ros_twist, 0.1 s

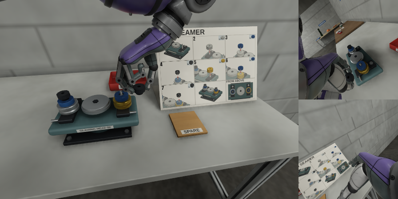R 496 -300 228, 33 77 -56, 91 -42 -4, 96, tips 15 -12 123, 21 106 124, 4 106 125, -13 107 122. L 483 136 168, 0 0 -100, 46 -89 0, 24, tips 15 -26 124, 24 -64 125, 6 -66 125, -11 -43 56. Base. Camera 204 25 343, 78 23 -59, 28 -96 0

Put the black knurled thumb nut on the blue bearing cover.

right_twist: {linear: {x: 0.000, y: 0.000, z: 0.000}, angular: {x: 0.00, y: 0.00, z: 0.00}}
right_gripper: {position: 0.096}
right_thumb: {thumb_x: 0.000, thumb_y: 0.000, thumb_z: 0.000}
right_index: {index_x: 0.000, index_y: 0.000, index_z: 0.000}
right_middle: {middle_x: 0.000, middle_y: 0.000, middle_z: 0.000}
right_ring: {ring_x: 0.000, ring_y: 0.000, ring_z: 0.000}
left_twist: {linear: {x: 0.062, y: 0.165, z: 0.010}, angular: {x: -0.03, y: -0.01, z: 0.61}}
left_gripper: {position: 0.010}
left_thumb: {thumb_x: 0.000, thumb_y: 0.000, thumb_z: 0.000}
left_index: {index_x: 0.000, index_y: 0.000, index_z: 0.000}
left_middle: {middle_x: 0.000, middle_y: 0.000, middle_z: 0.000}
left_ring: {ring_x: 0.000, ring_y: 0.000, ring_z: 0.000}
cmd_vel: {linear: {x: 0.000, y: 0.000}, angular: {z: 0.00}}
